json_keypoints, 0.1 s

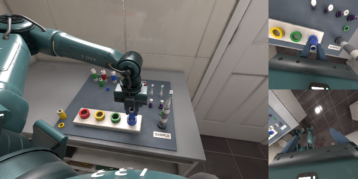R 395 -271 341, 0 0 -100, 0 -100 0, 110. L 360 191 98, 0 0 -100, 35 -94 0, 24. Base. Head 29 42. Camera 102 40 485, 65 36 -67, 48 -88 0
{"right": {"points": [394.6, -271.4, 461.0, 394.7, -206.4, 341.0, 394.7, -336.4, 341.0]}, "left": {"points": [360.0, 191.4, 217.8, 368.0, 170.9, 97.8, 352.8, 211.9, 97.7]}, "base": [0.0, 0.0, 0.000], "head": [0.500, 0.736]}

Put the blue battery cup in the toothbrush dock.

{"right": {"points": [394.8, -271.3, 461.0, 394.8, -206.3, 341.0, 394.8, -336.3, 341.0]}, "left": {"points": [359.6, 191.7, 208.1, 363.7, 182.3, 88.1, 356.7, 201.2, 88.0]}, "base": [-0.2, 0.1, 0.000], "head": [0.498, 0.736]}
